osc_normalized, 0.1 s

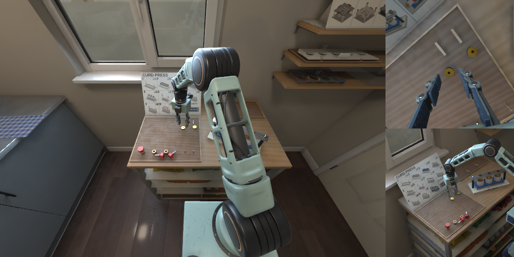R 576 203 948, 0 -1 -100, -38 -92 1, 44. Base. Camera -2 136 1561, 65 0 -76, 1 -100 0

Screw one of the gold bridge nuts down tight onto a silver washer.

[-0.004, 0.000, 0.001, 0.000, 0.000, 0.000, 0.36, 0.000, 0.000, 0.000]
